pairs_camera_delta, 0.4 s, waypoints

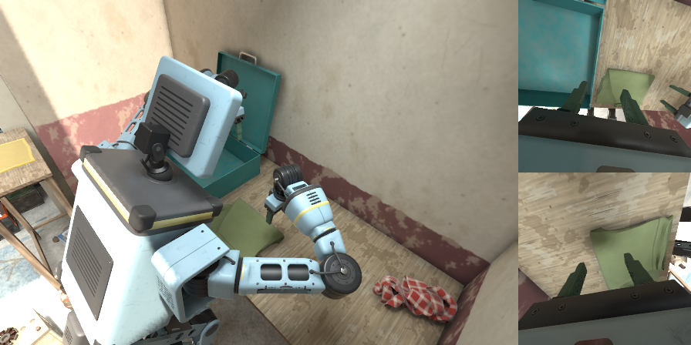R 64 152 988, -11 67 73, -73 44 -52, 69. L -101 -154 1093, 7 81 59, 66 40 -63, 60. Base. Camera 924, 2 -75 -66

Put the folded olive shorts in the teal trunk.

R: position x=+0 y=+7 z=+15 rotation rx=-2.9 ry=-0.3 rz=-0.3 | L: position x=+13 y=+72 z=-3 rotation rx=+0.2 ry=+20.5 rz=+18.7 grip=+3 | base forward=+0 left=+0 turn_left=+0.0
